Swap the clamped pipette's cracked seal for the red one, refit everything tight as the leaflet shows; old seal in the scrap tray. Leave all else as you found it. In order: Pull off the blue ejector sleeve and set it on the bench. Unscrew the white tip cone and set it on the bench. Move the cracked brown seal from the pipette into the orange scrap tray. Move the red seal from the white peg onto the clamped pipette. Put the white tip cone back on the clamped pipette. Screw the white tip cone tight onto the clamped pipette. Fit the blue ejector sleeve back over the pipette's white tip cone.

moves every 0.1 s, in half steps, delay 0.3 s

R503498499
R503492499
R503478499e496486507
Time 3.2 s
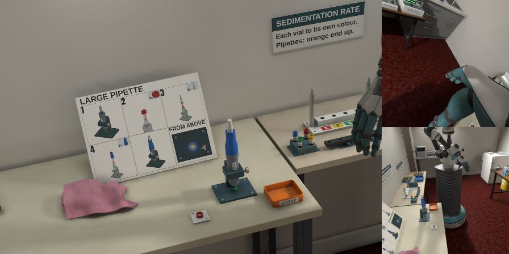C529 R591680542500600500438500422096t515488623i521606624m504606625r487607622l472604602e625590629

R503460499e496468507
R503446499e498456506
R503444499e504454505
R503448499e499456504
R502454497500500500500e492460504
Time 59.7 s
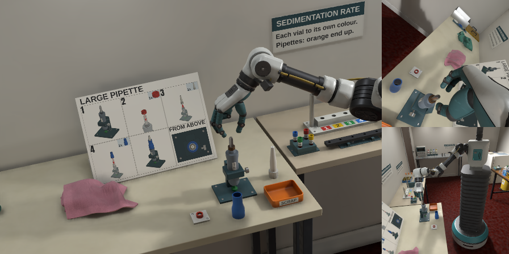C529 R508720628500600500402500479031t515524624i524570625m506570625r490540566l479539559e603693607

R502522497
R499512497t500511500i500490500m500489500
hold
Rt500507500i500492500m500493500
Rt500507497i499498499m500497498r500500499l500500499
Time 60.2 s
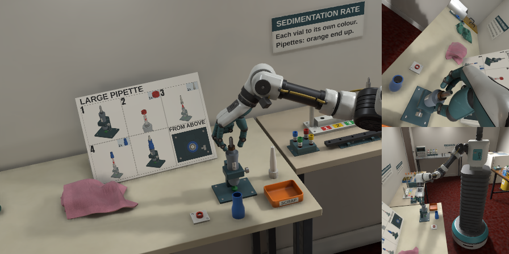C529 R508731629501600500401500485026t515526624i524568625m506568625r490540566l479539559e604696604

Rt502521492i498493497m500491495r500500497l500500498
Rt504533484i497486494m499484492l501500497
Rt502526489i498489496m499487494r500500497
R501494498t502523491r500500497l501501498
Rt502526489i499487496m500485494r500500497l500500498
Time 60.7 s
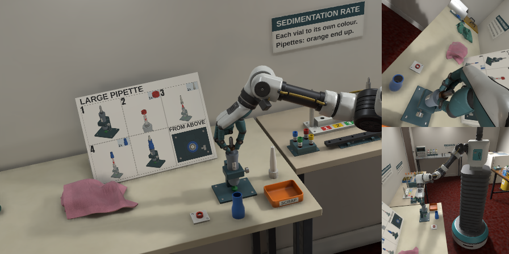C529 R508731628500600500401500485012t516535623i523561624m506562625r490540563l479539557e604696604

Rt501523490i499489496m500487494r500500497l500500498
Rr500500497l500500498
Rt501523491l500501498
R501492498
R501484498r500501499l500501498
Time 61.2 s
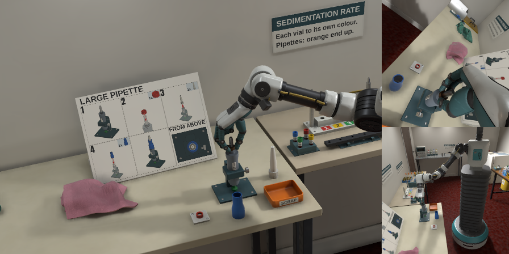C529 R508731628500600500401500485011t516535623i523561624m505561625r490540558l479540553e604696604

R501474498
R502464497t501526488i498488495m500486493r500501499l500501499
R502462497t502530485i498486494m500484492r499501499l500501499
R502464497t503533483i498484494m500482491r499501499
R501462498r500501499
Rt503531484i496484493r500502499
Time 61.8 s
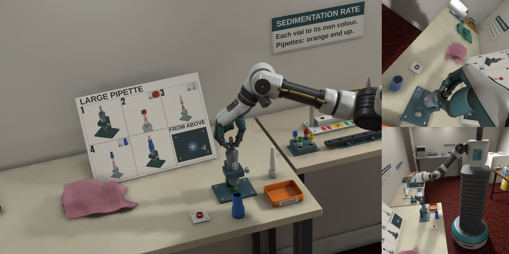C529 R508727629501600500401501485011t516535623i523560624m505561625r490541557l478541551e604695606

R499486497i496483493m501485492
R501492496
Rt503530486
Rt503527487i496485493m502487493
R502488497500502500500t503524489i496486494m502488494
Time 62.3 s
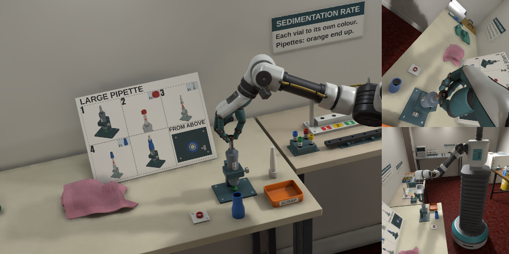C529 R508722629500600500401500485008t515537623i525561625m504559624r490543556l478542551e604694607

R502482497500504500500t502523490i496487495m501489494
R502476497500508500500t502521491i496488495
R504472498500512500500t502520492i496488496m500489495
R512470496501518503500t503519493
R524474492499522504500i497488496m500490496
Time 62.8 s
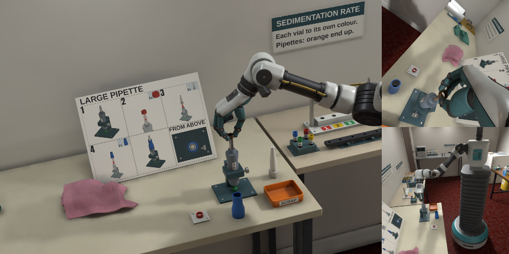C529 R508719628500600500401500487009t514536623i525561625m506561624r490543556l478542551e604693607

R548490487500524507500t503519493
R568510481500522510500
R578528478501518513500
R576540477501516513500t502518493m501491496
R572550476501516513500
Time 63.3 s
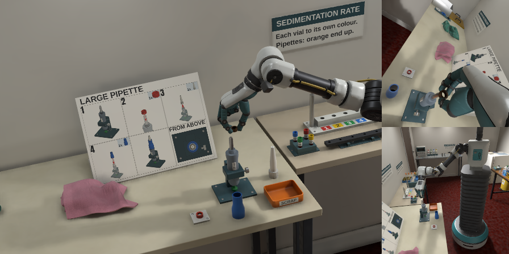C529 R517716626495600501400495507010t515536623i524561625m505560624r490543556l478542551e620691614

R570560475501516513500
R566566475501510513500
R561572478501504513500
R547570484502502511500
R536564490502500508500
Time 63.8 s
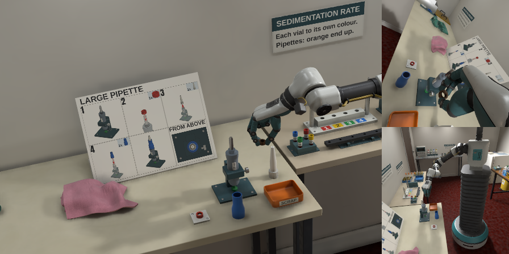C529 R534728621484599504403483520010t515536623i525561625m506560624r490543556l478542551e648680620

R522556493502500508500
R511548495500500507500
R503532495
R499512497502500501500t503518493
hold
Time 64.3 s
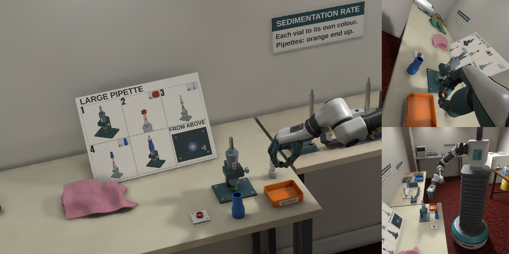C529 R544746618474596505406473520010t515536623i525561625m506560624r490543556l478542551e658691608

hold
hold
hold
hold
R496498499
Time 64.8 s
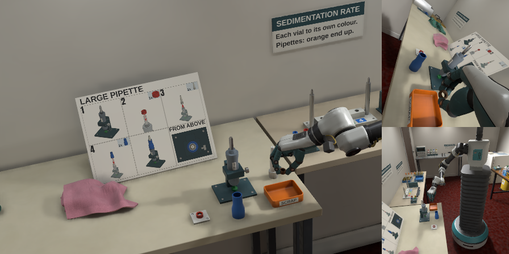C529 R544748618473596506406472520010t515535623i525561625m506560624r490543556l478542551e658693606

hold
R496498499
Rt503518493i497487495m500492497
hold
R498502499499500497500
R496516499497500486500
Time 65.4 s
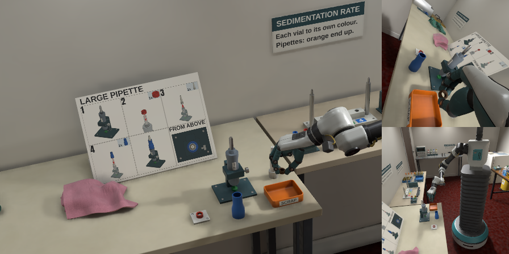C529 R544748618473596506406472520010t515535623i525561625m506560624r490543556l478542551e658693606

R494532498495500475500
R492544497494500469500
R492554497494500469500
R495558497494500477500
R497554498496500485500
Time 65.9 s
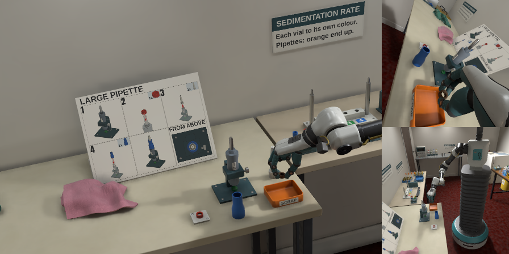C529 R543757618491600502403490521010t516535623i525561625m506560624r490543556l478542551e652699602

R499540497
R499526497501500498500t502513496i497491497m500495498
R500512500t500504499i499497499m500498499
R500502500500498500500t500499500i500501500m500501500
Rt500497500i501503500m500504500
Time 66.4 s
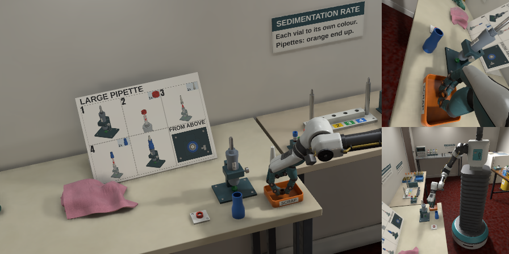C529 R543768618500600500402500521011t516535624i524561625m506560624r490543556l478542551e644707595

Rt500495500i500505500m500506500
Rt500492500i499507500m500508500r500499502l500499501
Ri499504500m500505500r500498506l501498505
Rr500499504l500498504
Rm500500501r500497504l501499506
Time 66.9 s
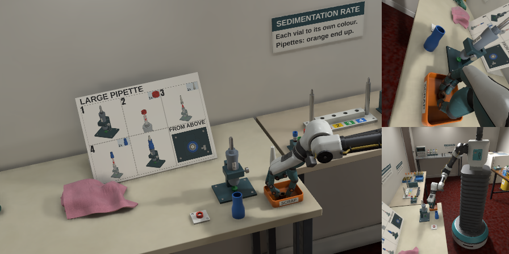C529 R543769618500600499402500520026t515527624i524568625m506568625r490542557l478541551e644707595

Rr500498504
Rl501500504
Rl500500502
R501498498r500501502
hold
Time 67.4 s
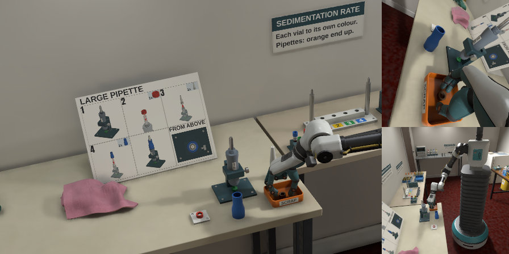C529 R543768618500600499402500520029t515525624i524569625m506569625r490539564l479539559e644707595

hold
R499492497m500501500
R499472497
R495450497502502501500
R480438494503502507500
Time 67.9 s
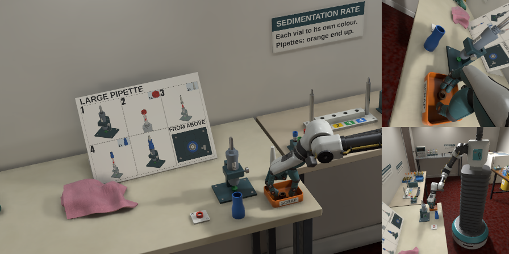C529 R544768618500600499402500520029t515525624i524569625m506569626r490540566l479539560e644706595

R461438486504502515500
R438442477506504523500
R420450472506504531500
R409458470507504532500
R405466469508504527500
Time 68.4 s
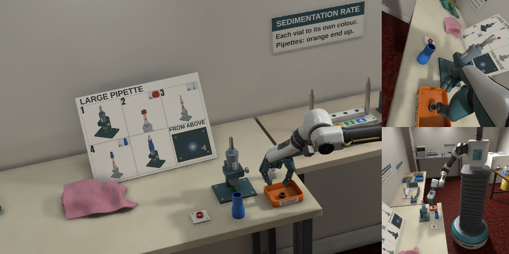C529 R533753615487599503404486523030t515525624i524569625m506570626r490540566l479539560e643706596

R403474468505504518500
R399480467502504508500
R397488471499504494500
R394494471497504486500
R397506471494504477500
